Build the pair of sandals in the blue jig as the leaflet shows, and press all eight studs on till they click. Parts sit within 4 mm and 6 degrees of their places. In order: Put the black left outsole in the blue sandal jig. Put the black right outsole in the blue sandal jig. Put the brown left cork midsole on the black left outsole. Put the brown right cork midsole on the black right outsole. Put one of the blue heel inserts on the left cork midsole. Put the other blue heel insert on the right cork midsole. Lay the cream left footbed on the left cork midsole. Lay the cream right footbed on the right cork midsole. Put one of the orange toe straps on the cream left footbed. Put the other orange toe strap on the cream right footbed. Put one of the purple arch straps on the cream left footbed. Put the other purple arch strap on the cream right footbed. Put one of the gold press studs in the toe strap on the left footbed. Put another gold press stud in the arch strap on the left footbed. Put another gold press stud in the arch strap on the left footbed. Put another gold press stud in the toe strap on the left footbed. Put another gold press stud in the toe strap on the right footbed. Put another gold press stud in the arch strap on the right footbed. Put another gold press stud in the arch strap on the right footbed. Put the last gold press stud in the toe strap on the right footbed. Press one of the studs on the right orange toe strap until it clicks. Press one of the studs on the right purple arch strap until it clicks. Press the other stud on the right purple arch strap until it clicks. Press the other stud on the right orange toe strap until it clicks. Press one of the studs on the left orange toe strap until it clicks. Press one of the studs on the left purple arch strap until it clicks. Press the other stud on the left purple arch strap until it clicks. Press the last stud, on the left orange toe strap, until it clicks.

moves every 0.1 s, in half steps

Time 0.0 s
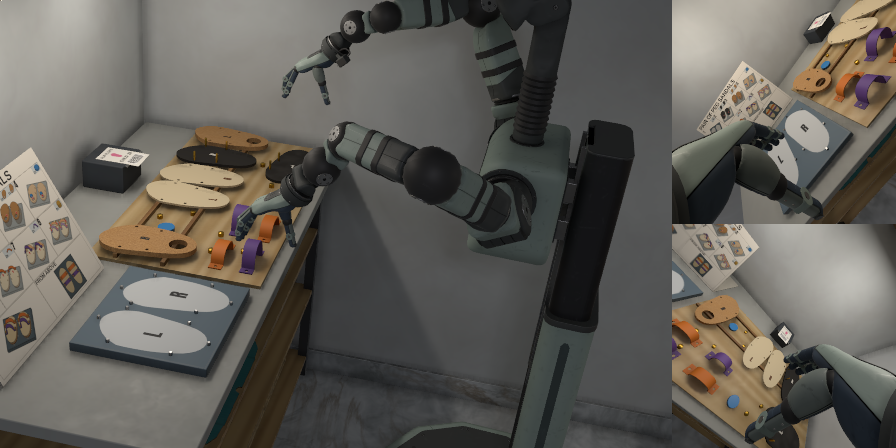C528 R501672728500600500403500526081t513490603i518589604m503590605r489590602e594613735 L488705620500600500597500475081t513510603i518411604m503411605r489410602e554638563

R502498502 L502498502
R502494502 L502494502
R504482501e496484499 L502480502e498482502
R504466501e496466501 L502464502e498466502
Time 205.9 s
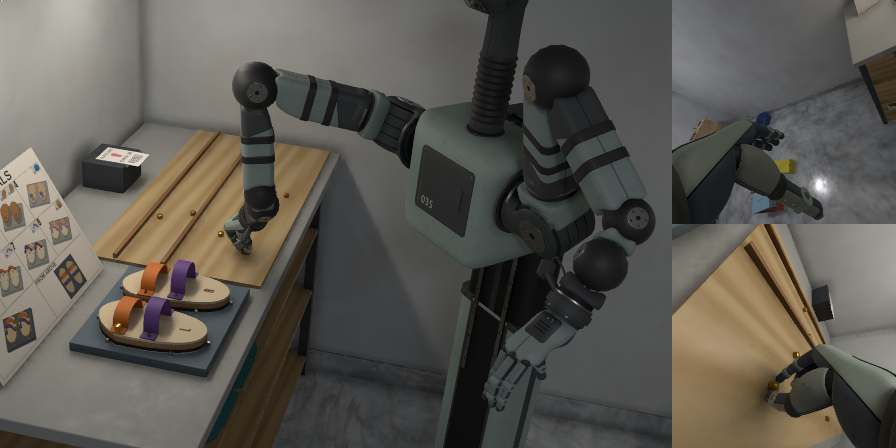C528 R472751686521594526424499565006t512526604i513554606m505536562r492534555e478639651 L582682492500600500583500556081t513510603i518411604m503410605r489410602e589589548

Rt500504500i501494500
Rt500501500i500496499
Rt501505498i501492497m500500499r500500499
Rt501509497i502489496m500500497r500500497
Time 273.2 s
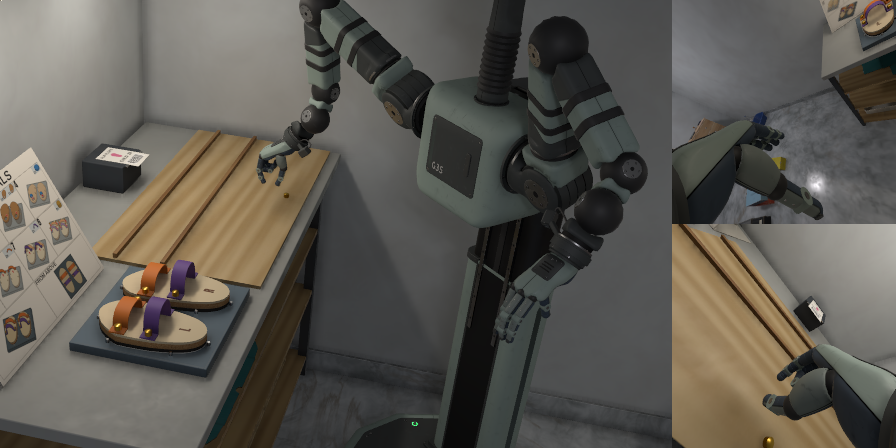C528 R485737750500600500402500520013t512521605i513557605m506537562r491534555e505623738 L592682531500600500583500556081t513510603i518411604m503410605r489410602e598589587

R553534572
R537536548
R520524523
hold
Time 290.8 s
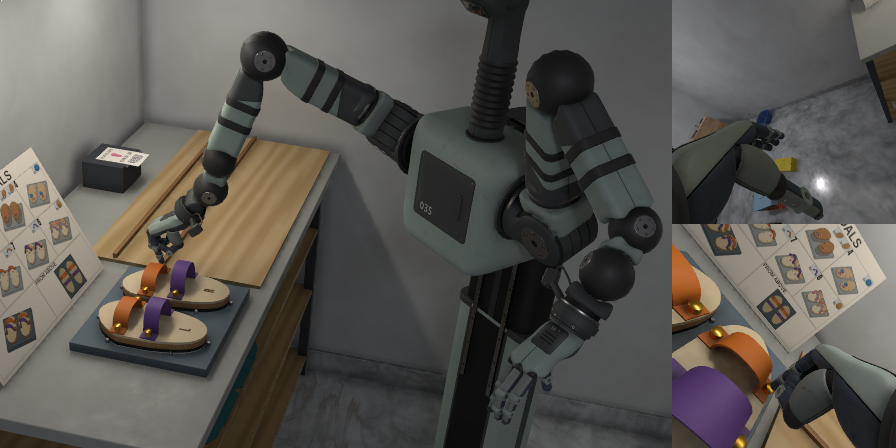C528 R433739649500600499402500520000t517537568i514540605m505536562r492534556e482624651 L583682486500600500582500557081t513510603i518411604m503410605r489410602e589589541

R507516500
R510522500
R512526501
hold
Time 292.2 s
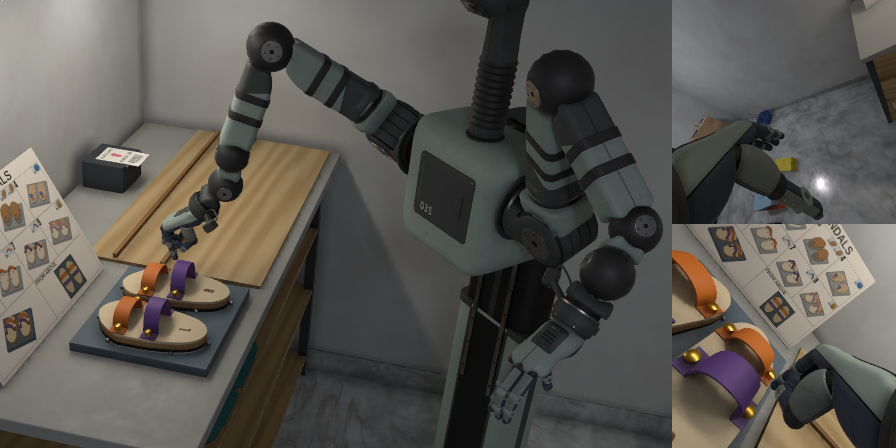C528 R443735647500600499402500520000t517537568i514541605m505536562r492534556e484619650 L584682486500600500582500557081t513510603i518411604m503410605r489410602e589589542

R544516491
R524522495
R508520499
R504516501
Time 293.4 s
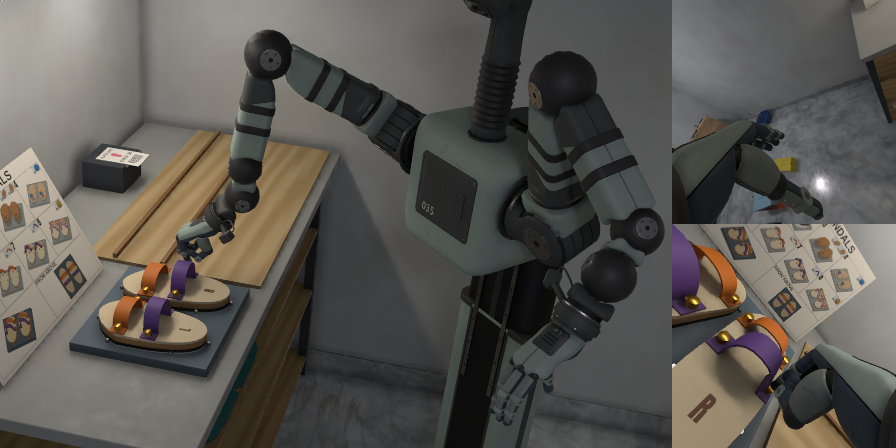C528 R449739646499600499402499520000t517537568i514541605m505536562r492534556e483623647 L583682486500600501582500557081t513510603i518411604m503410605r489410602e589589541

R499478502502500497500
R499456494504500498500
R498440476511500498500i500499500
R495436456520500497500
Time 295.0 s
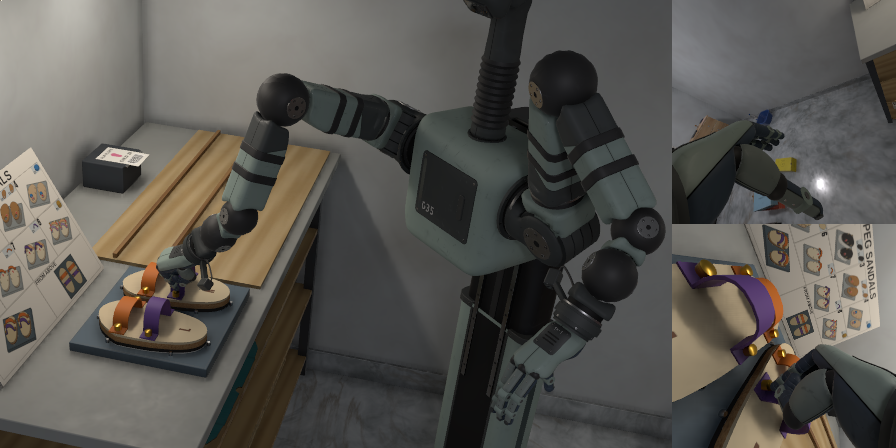C528 R444739624505594533402498520000t517537568i515539604m505536562r492534556e492631612 L584682486500600501582500557081t513510603i518411604m503410605r489410602e589589541

R509528502
hold
hold
R506512502i499503501
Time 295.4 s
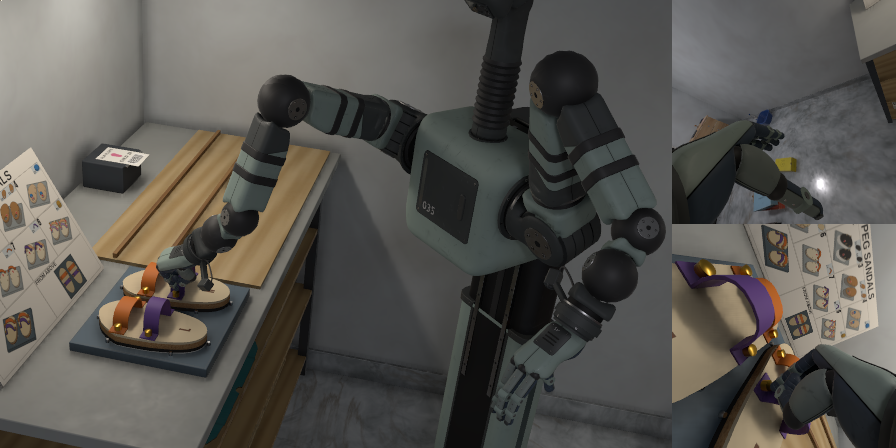C528 R444739624504594534402498520000t517537568i515539604m505536562r492534556e492631612 L584682486500600501582500557081t513510603i518411604m503410605r489410602e589589541

R500498503
R489480504491500498500
R475464506483500502500i500503501
R457466510469500504500i500499500
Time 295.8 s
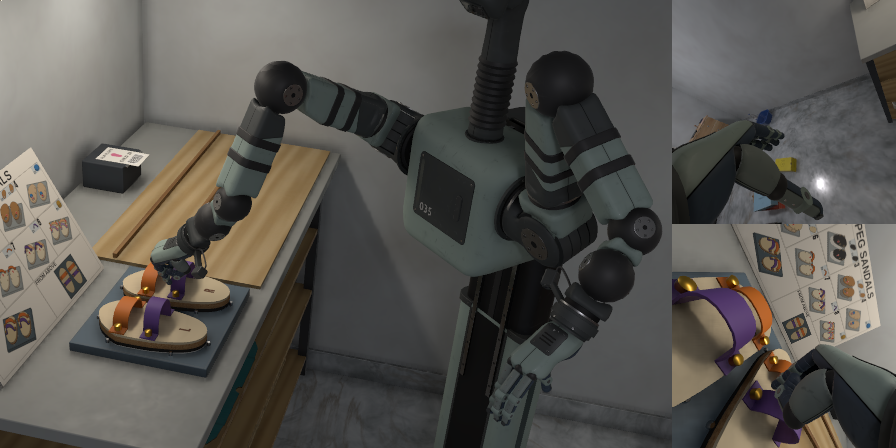C528 R440735624505597525402500520000t517537568i514542605m505536562r492534556e491626616 L583682485500600501582499557081t513510603i518411604m503410605r489410602e589589542

R443484512458500509500
R446510512461500508500
R458528509471500505500
R476528505483500502500
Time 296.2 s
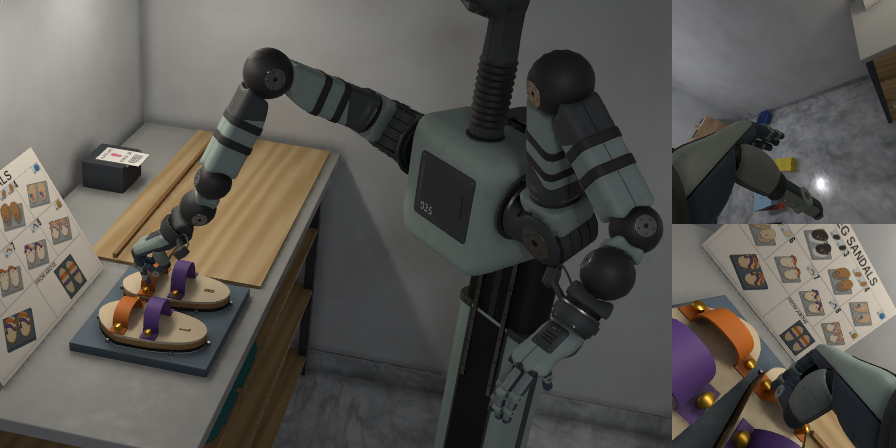C528 R430738625500600500402500520000t517537568i514541605m505536562r492534556e484626631 L583682486500600500582500557081t513510603i518411604m503410605r489410602e589589542

R492520501
R504516501
R510516500
R512524501
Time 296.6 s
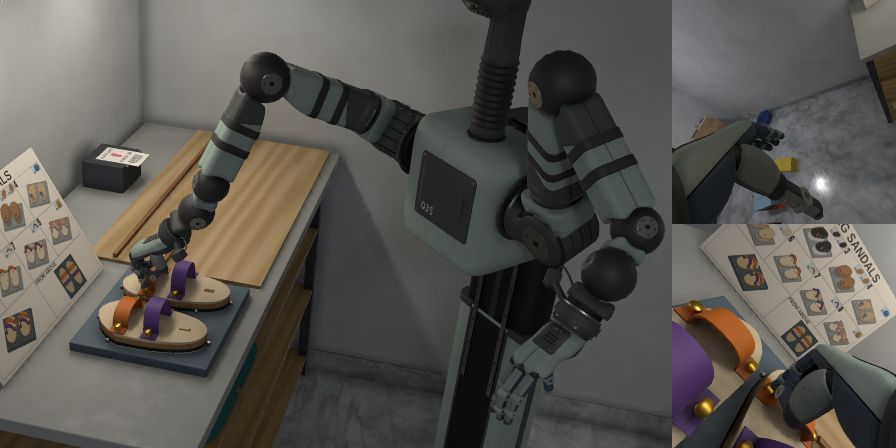C528 R429739625499600499402499520000t517537568i514541605m505536562r492534556e483628632 L584682486500600500582500557081t513510603i518411604m503410605r489410602e589589542

R512528501
R513528502
hold
hold
R509512502
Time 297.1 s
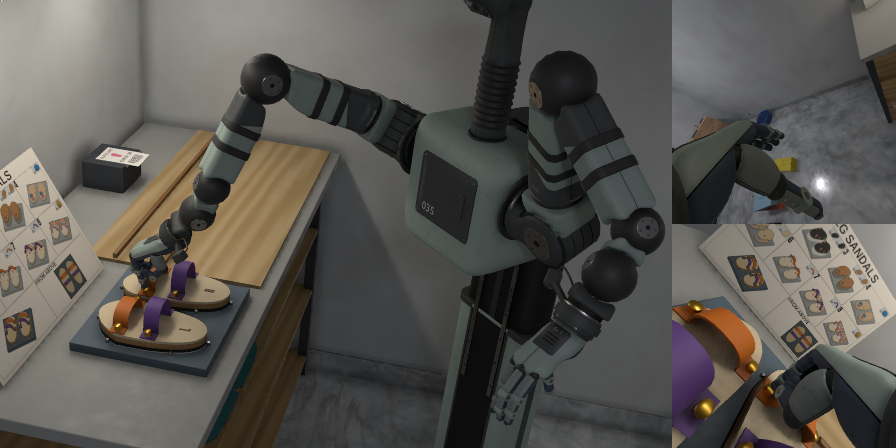C528 R429740625498600499402498520000t517537568i514540605m505536562r492534556e483629632 L584682486500600501582500557081t513510603i518411604m503410605r489410602e589589541

R506498499i500499500
R498486489
R495476474
R495484461
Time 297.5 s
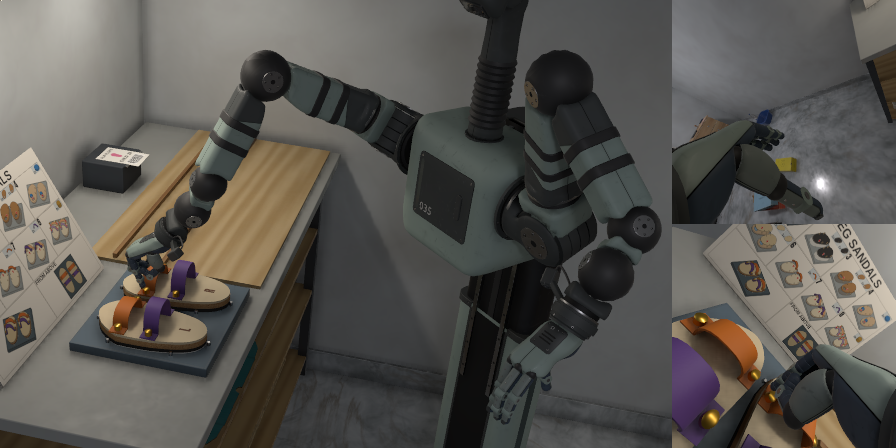C528 R428737622500600499402501520000t517537568i515539604m505536562r492534556e484627631 L583682486500600500582499557081t513510603i518411604m503410605r489410602e589589542

R494500455i500501500
R495512471
R497516490
R503516502
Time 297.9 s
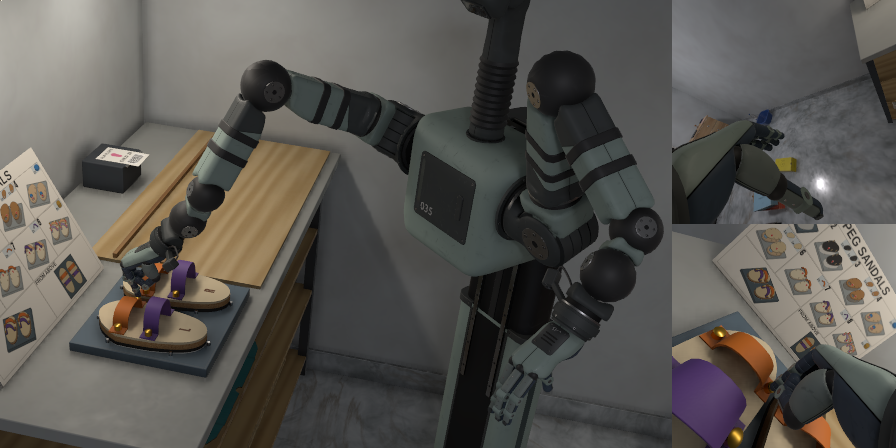C528 R427739615500600499402500520000t517537568i515538604m505536562r492534556e484630627 L583682485500600501582500557081t513510603i518411604m503410605r489410602e589589542

R506516505i500501500
R512520504i499503501
R512524504i499504501
R511524506
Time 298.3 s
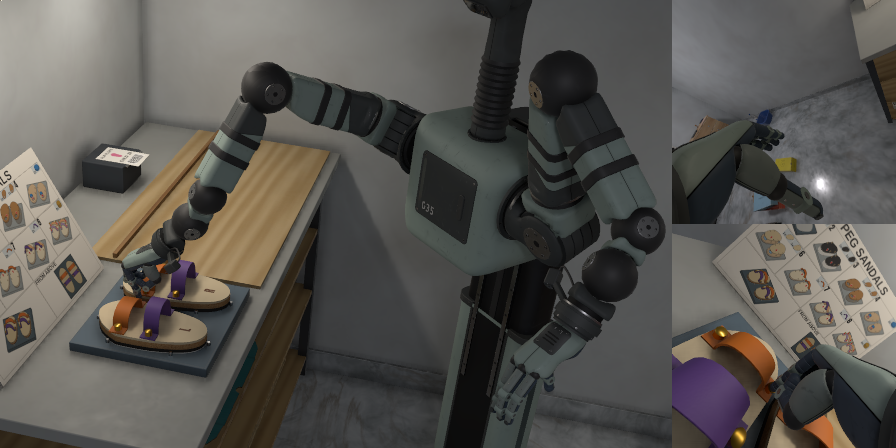C528 R427740615498600499402499520000t517537568i515537604m505536562r492534556e484631626 L584682486500600501582500557081t513510603i518411604m503410605r489410602e589589541

Ri499504501
Ri499505502
hold
R509522504i499506502
R505510504i499505501
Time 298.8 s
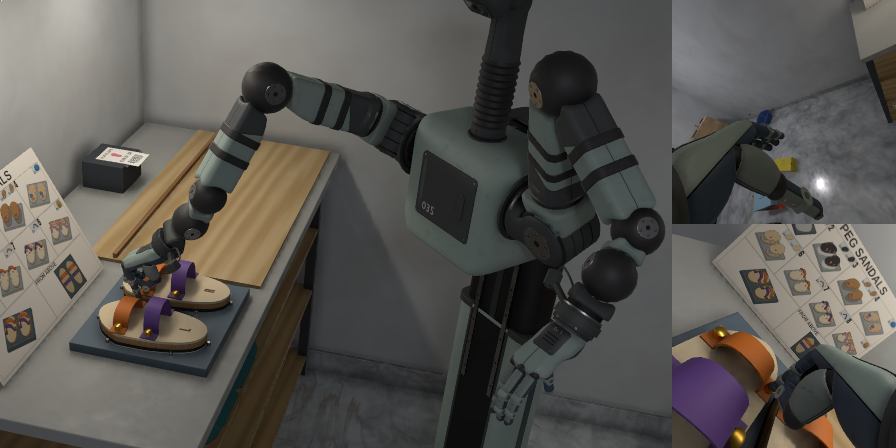C528 R427740615498600499402499520000t517537568i515538604m505536562r492534556e484631626 L584682486500600501582500557081t513510603i518411604m503410605r489410602e589589541

R502496504i499505502
R508482503i499505501
R521472499i499505502
R546474489i499500500
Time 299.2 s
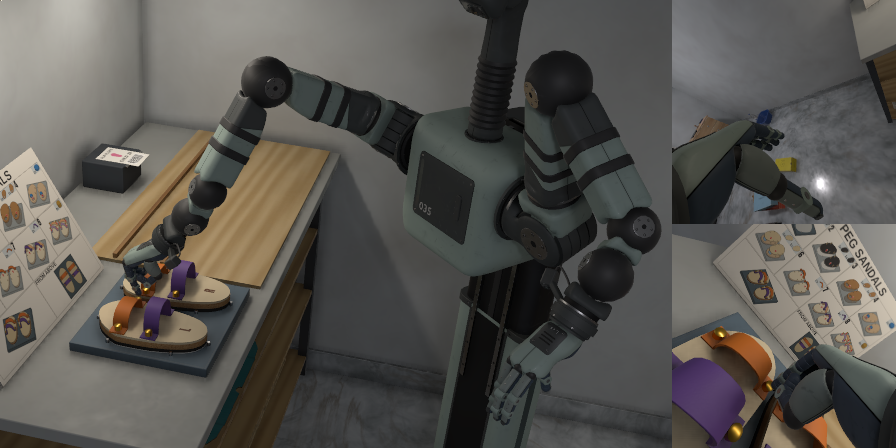C528 R429737615500600499402501520000t517537568i514543605m505536562r492534556e485627627 L583682486500600500582499557081t513510603i518411604m503410605r489410602e589589542

R564488481i500498500
R559504482
R544516485500498500500
R524522495i500499500
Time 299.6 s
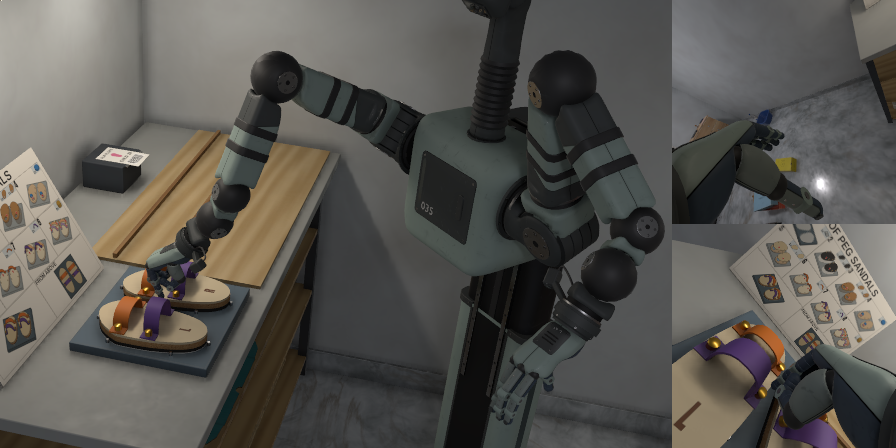C528 R440736612500600499402500520000t517537568i514541605m505536562r492534556e488625623 L584682486500600500582500557081t513510603i518411604m503410605r489410602e589589542

R507520500500500500500
R503518502
R508518503
R510522503
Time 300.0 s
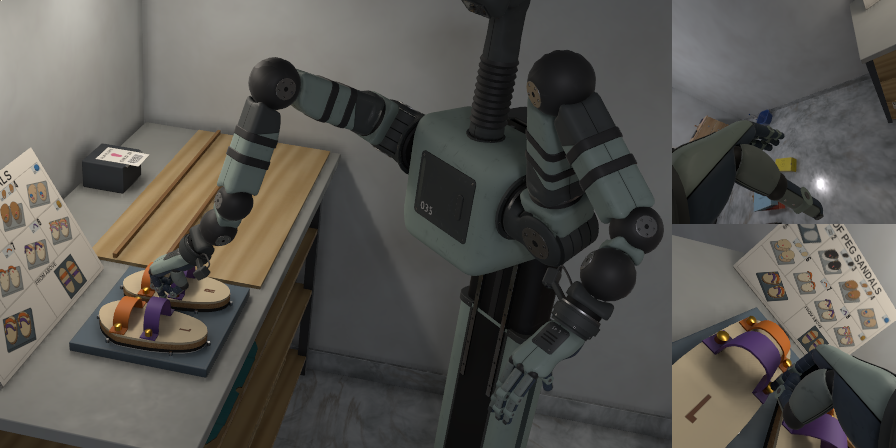C528 R441739611499600499402499520000t517537568i514540604m505536562r492534556e488627621 L584682486500600500582500557081t513510603i518411604m503410605r489410602e589589542

R511528506
hold
hold
Ri500502501
hold
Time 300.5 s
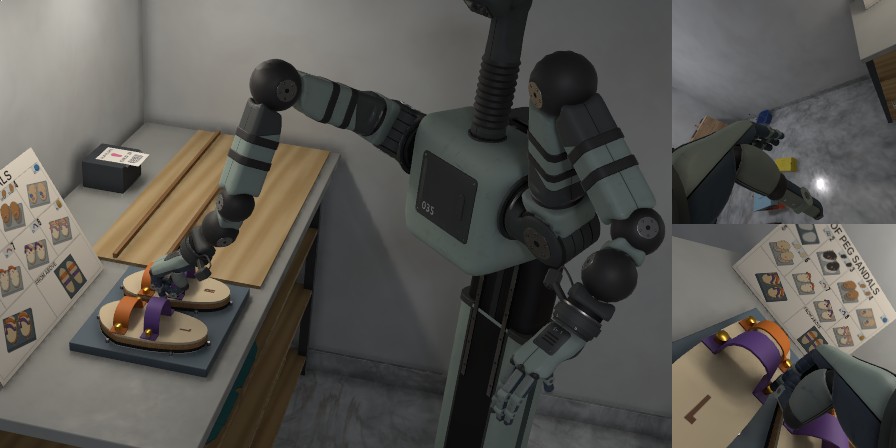C528 R441739611498600499402498520000t517537568i515538604m505536562r492534556e488628621 L584682486500600501582500557081t513510603i518411604m503410605r489410602e589589541

R510524503
R508512503i499503501
R503498500i499504501
R501478498502500497500
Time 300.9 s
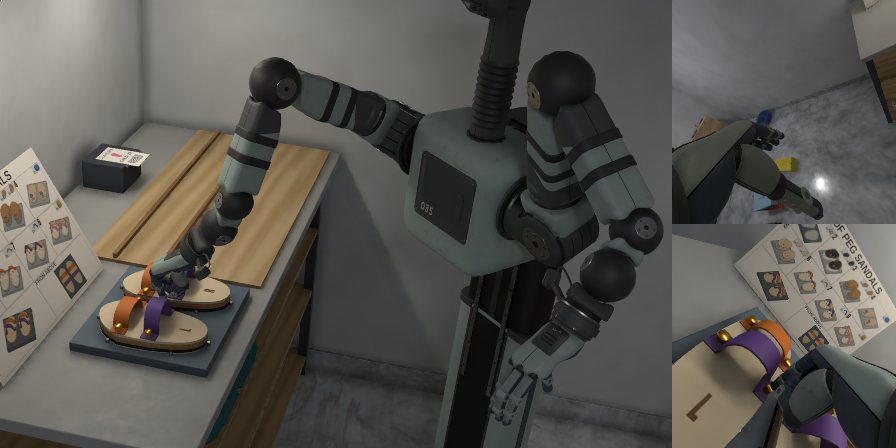C528 R442739611500600499402500520000t517537568i514540605m505536562r492534556e488627622 L583682485500600501582499557081t513510603i518411604m503410605r489410602e589589541

R498456493504500498500
R497440478511500498500i500502501
R495438456520500497500i500502501
R490452434529500495500i500501500
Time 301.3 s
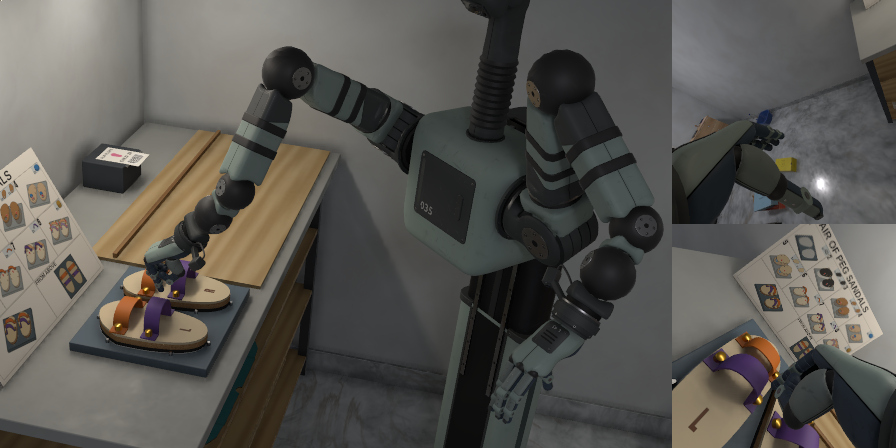C528 R440727604502599510402500520000t517537568i515541605m505536562r492534556e494620618 L584682486500600500582500557081t513510603i518411604m503410605r489410602e589589542

R485478421533500493500i500499500
R487516425532502494500
R490544440526502495500
R495556464515500496500
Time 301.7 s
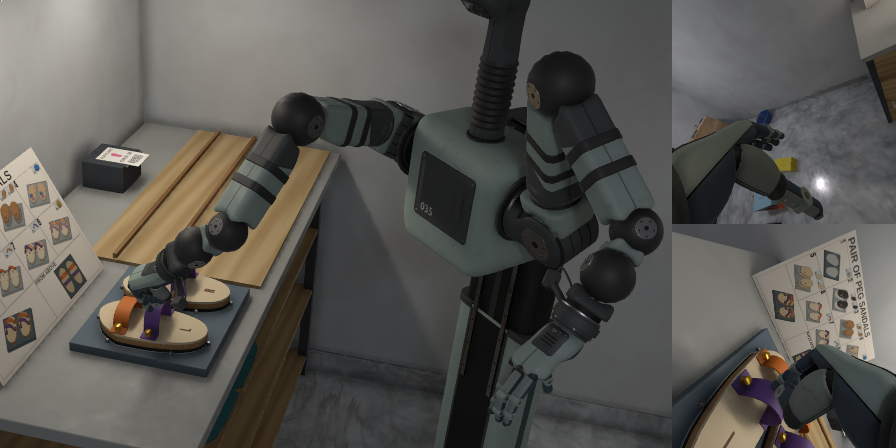C528 R438732590507595531402500520000t517537568i515540605m505536562r492534556e500634601 L583682485500600501582499557081t513510603i518411604m503410605r489410602e589589542

R498554486506498499500
R500540500
R500526503
R503516502
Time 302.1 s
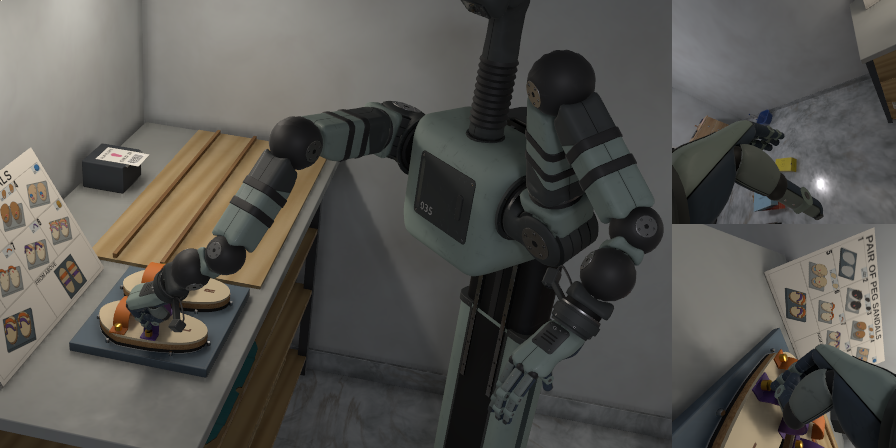C528 R437739589506594533402500520000t517537568i515539604m505536562r492534556e499644598 L584682486500600500582500557081t513510603i518411604m503410605r489410602e589589542

R508518503500500500500
R509524504
R509530504
hold
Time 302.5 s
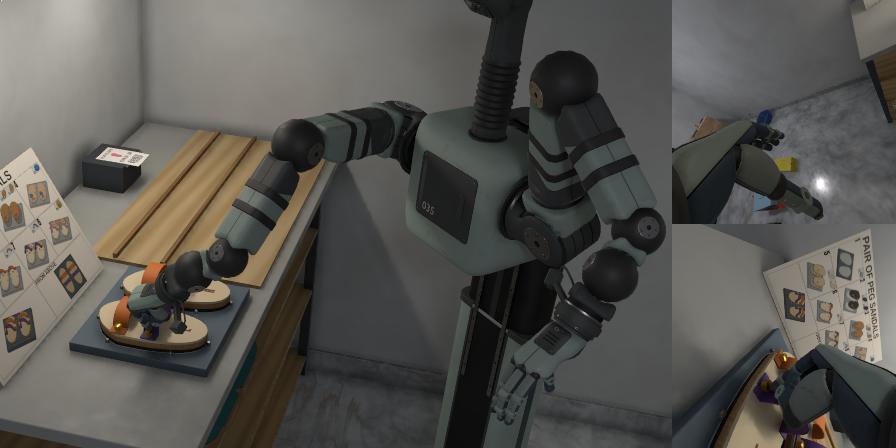C528 R437739589504594533402497520000t517537568i515539604m505536562r492534556e500645598 L584682486500600501582500557081t513510603i518411604m503410605r489410602e589589541

Ri500502501
hold
hold
R506514502i499503501
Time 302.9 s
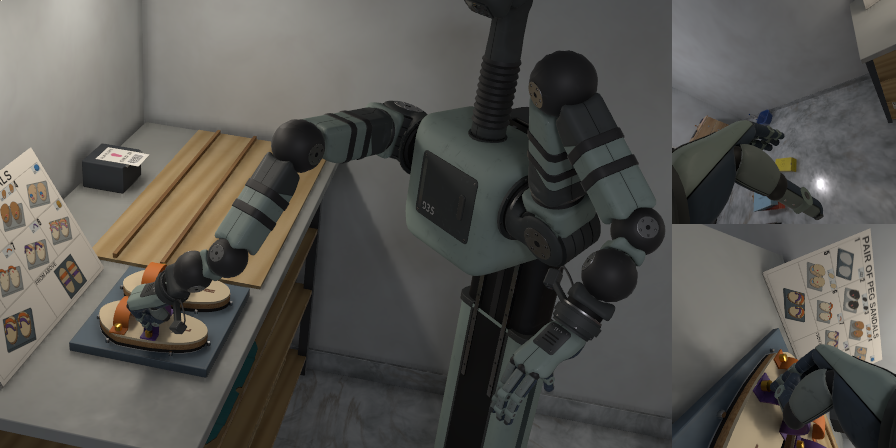C528 R437739589504594533402497520000t517537568i515538604m505536562r492534556e500645598 L584682486500600500582500557081t513510603i518411604m503410605r489410602e589589541

R500498503
R489480504494500498500i500503501
R477464510483500502500
R458466519468498506500i500501500
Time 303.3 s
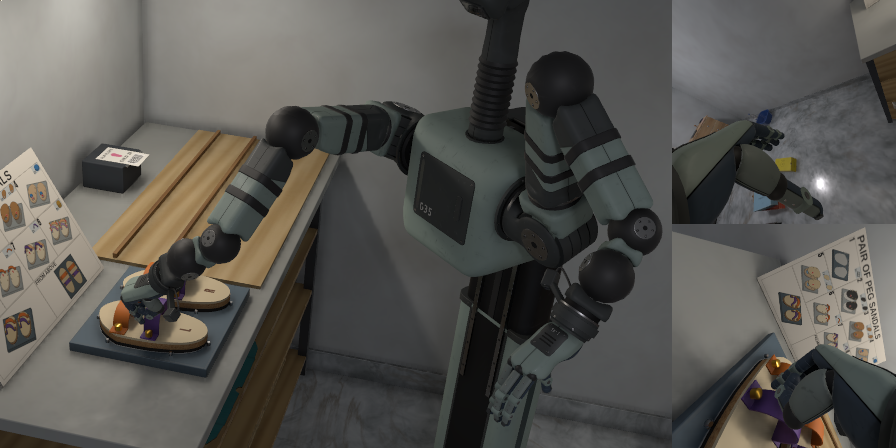C528 R434735589505597525402500519000t517537568i515542605m505536562r492534556e498640601 L583682485500600501582499557081t513510603i518411604m503410605r489410602e589589542

R445484523458498509500i500499500
R447508520461500508500
R459526514471500505500
R478528506483500502500
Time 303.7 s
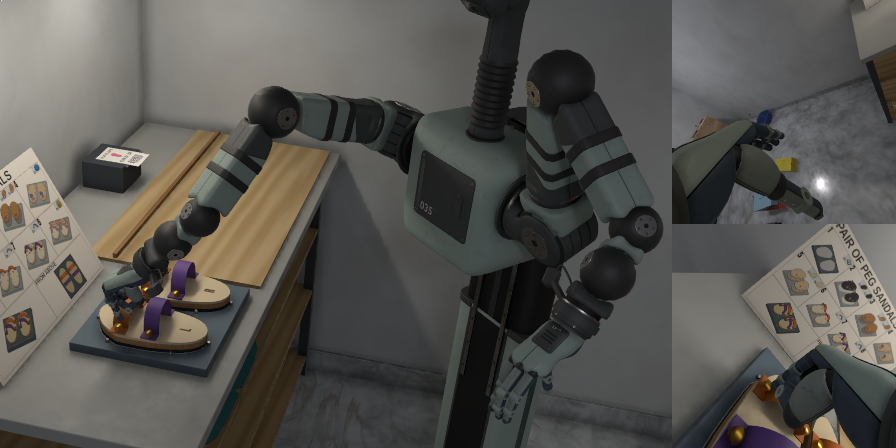C528 R423738592500600501402500519000t517537568i515541605m505536562r492534556e489637613 L583682486500600500582500557081t513510603i518411604m503410605r489410602e589589542

R493522502
R504516501
R509518504
R511524506
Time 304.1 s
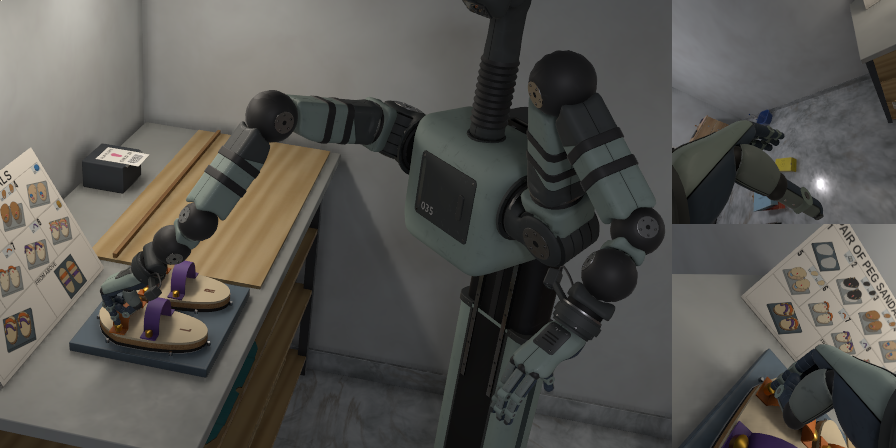C528 R423739592498600499402498520000t517537568i515541605m505536562r492534556e488639614 L584682486500600501582500557081t513510603i518411604m503410605r489410602e589589542

R512528507
R512530507
hold
hold
R508514503
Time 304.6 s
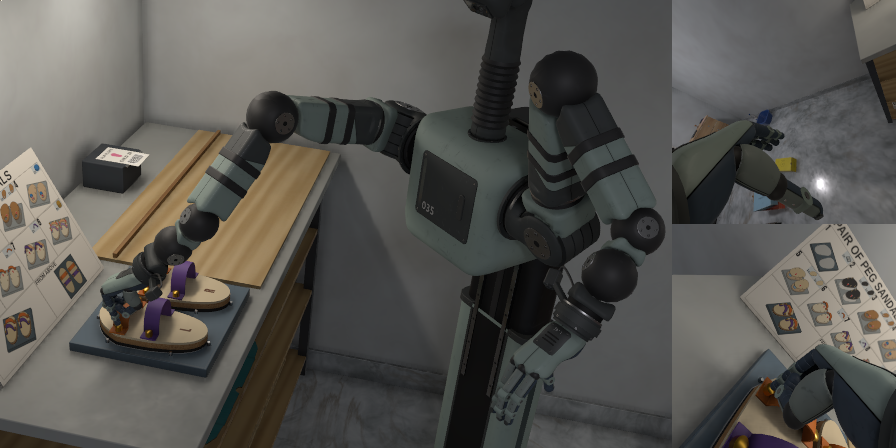C528 R422740592497600498402497520000t517537568i515539604m505536562r492534556e487640614 L584682486500600501582500557081t513510603i518411604m503410605r489410602e589589541

R506496502
R512470501
R520440500
R538404496
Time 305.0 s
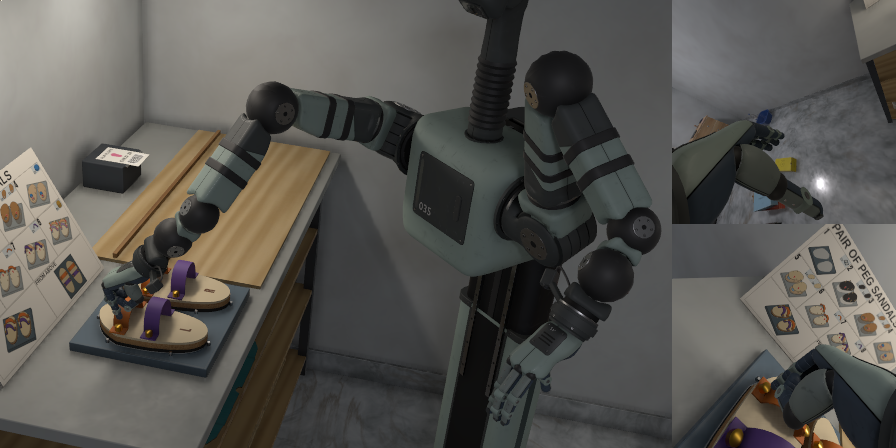C528 R424734592500600499402500519000t517537568i515541605m505536562r492534556e489633615 L583682485500600501582499557081t513510603i518411604m503410605r489410602e589589542

R552388494
R552400494
R542428494
R521462499
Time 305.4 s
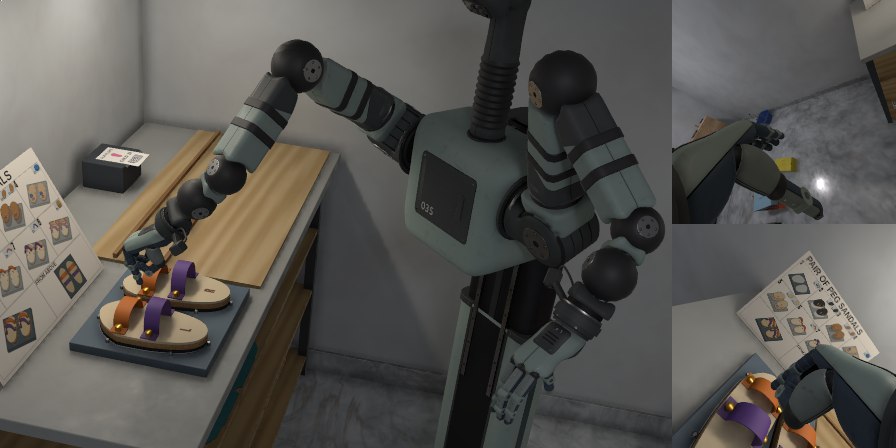C528 R434715590499600499402499519000t517537568i515541605m505536562r492534556e498615617 L584682486500600501582500557081t513510603i518411604m503410605r489410602e589589542

hold
R500500503
hold
hold
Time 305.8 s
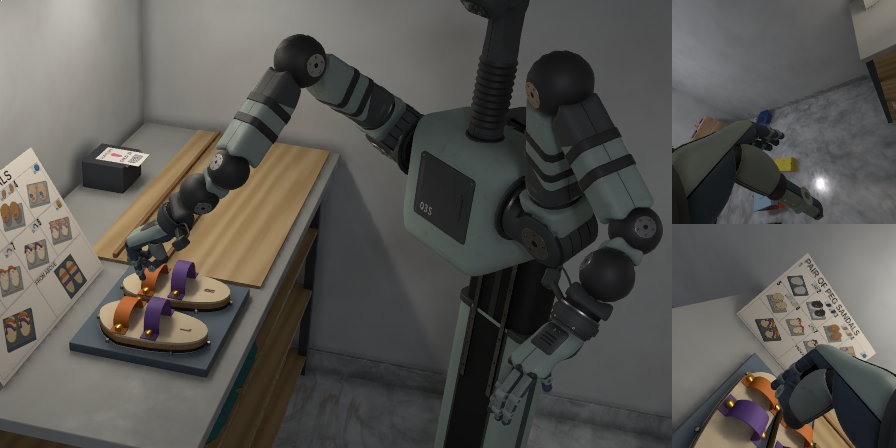C528 R435712590500600499402500519000t517537568i515541605m505536562r492534556e499614618 L583682486500600501582499557081t513510603i518411604m503410605r489410602e589589542

hold
hold
hold
R500500503
hold
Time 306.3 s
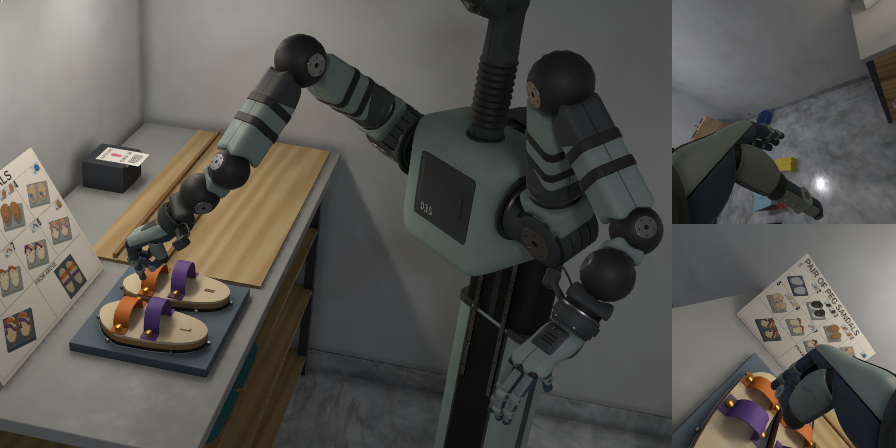C528 R435712590500600499402500519000t517537568i515541605m505536562r492534556e499614618 L583682486500600501582500557081t513510603i518411604m503410605r489410602e589589542

R502498504
hold
Rt500500502i500502501m500500501
Rt499498515i499514503m499501510r500499504
Rt498484532i500529503m498510527r499501521
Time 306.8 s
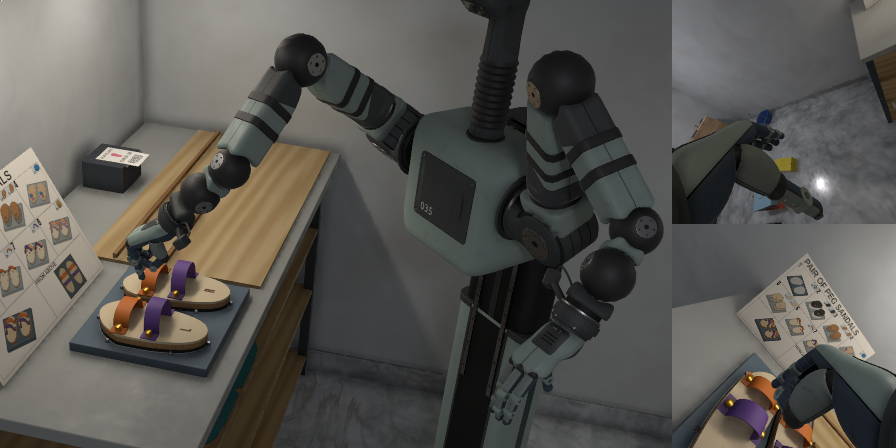C528 R435712590500600499402500519000t517537575i514547606m505536568r492533558e499614618 L583682486500600501582500557081t513510603i518411604m503410605r489410602e589589542

Rt496464535i501538501m498535540r498522542
Rt496456522i503536497m499546533r497546543
Rt498467507i503523497m500540517r499555526
Rt499482498i503514496m500522502r500533508
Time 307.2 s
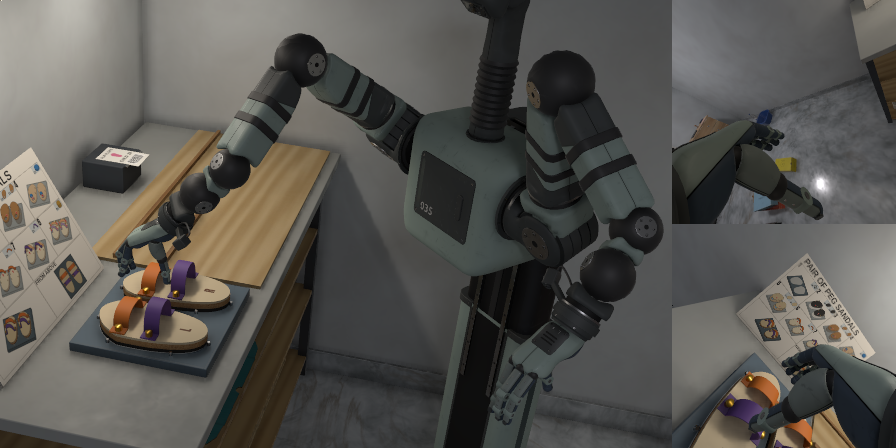C528 R435712590500600499402500519075t513495605i517584606m503581606r489579604e499614618 L583682486500600501582500557081t513510603i518411604m503410605r489410602e589589542

Rt500492498m500512499r500516498
Ri501504499r500507498
hold
hold
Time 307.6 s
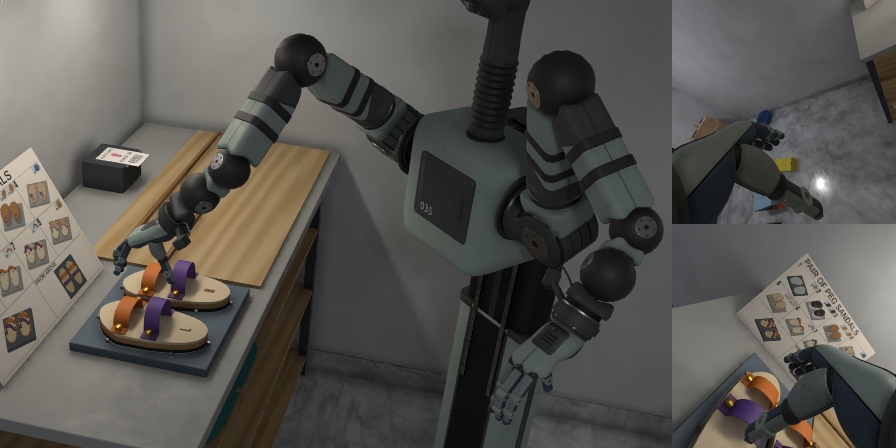C528 R435712590500600499402500519081t513489603i518590604m503589605r490589602e499614618 L583682486500600501582500557081t513510603i518411604m503410605r489410602e589589542

hold
hold
hold
hold
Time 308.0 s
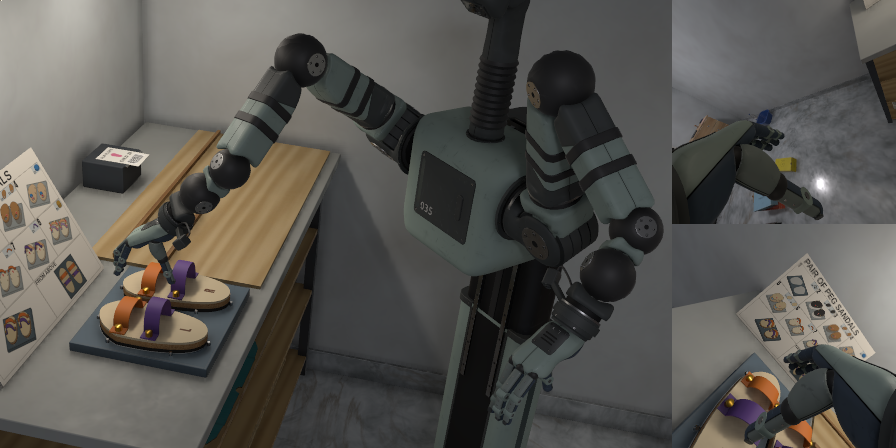C528 R435712590500600499402500519081t513489603i518589604m503589605r490590602e499614618 L583682486500600501582500557081t513510603i518411604m503410605r489410602e589589542

hold
hold
hold
hold
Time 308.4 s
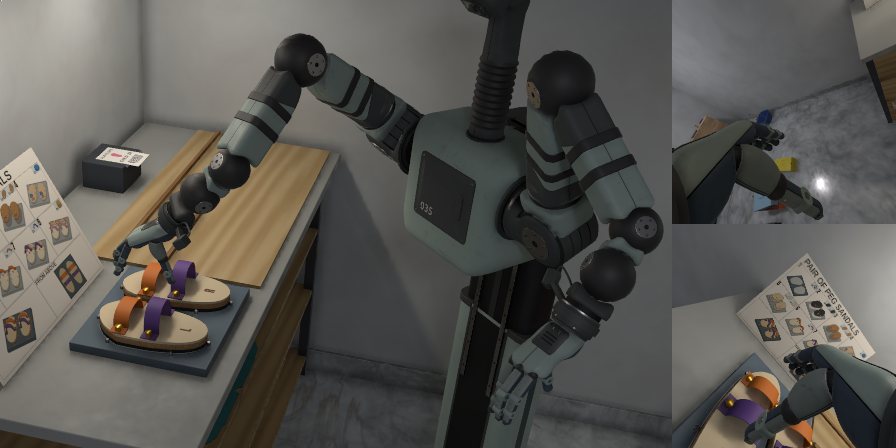C528 R435712590500600499402500519081t513489603i518589604m503589605r490590602e499614618 L583682486500600501582500557081t513510603i518411604m503410605r489410602e589589542

done
